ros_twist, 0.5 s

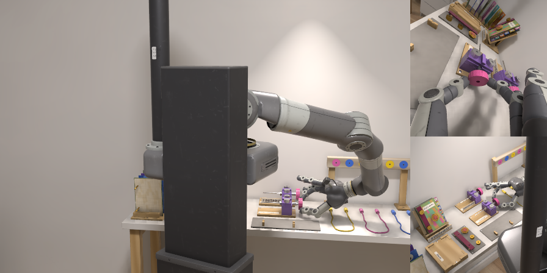R 643 -11 43, -6 91 -42, 76 31 57, 37, tips 0 -32 176, 30 108 171, 0 28 178, -30 95 177. Base. Camera -1085 -597 621, 84 51 -17, 51 -86 -1

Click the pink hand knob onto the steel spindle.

twist: {linear: {x: -0.006, y: 0.016, z: -0.001}, angular: {x: 0.00, y: 0.00, z: 0.00}}
gripper: {position: 0.022}
thumb: {thumb_x: 0.000, thumb_y: 0.000, thumb_z: 0.000}
index: {index_x: 0.000, index_y: 0.000, index_z: 0.000}
middle: {middle_x: 0.000, middle_y: 0.000, middle_z: 0.000}
ring: {ring_x: 0.000, ring_y: 0.000, ring_z: 0.000}
cmd_vel: {linear: {x: 0.000, y: 0.000}, angular: {z: 0.000}}
